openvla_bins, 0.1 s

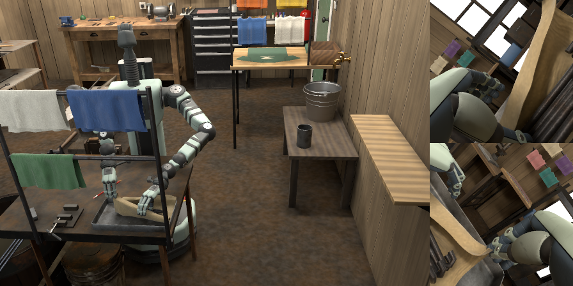R -415 217 1532, 10 98 16, 14 14 -98, 0, tips 11 41 104, 18 43 106, 3 39 106, -10 38 102. L -283 282 1521, -19 98 -4, 38 11 92, 65, tips 13 0 105, 18 -78 105, 3 -78 105, -11 -79 102. Base. Camera 1724, -4 -88 -47

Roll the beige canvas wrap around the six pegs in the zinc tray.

128 128 128 128 128 128 0 128 128 128 128 128 128 128 128 128 128 128 128 129 128 126 128 128 128 210 128 128 128 128 128 128 128 128 128 128 128 128 128 128 128
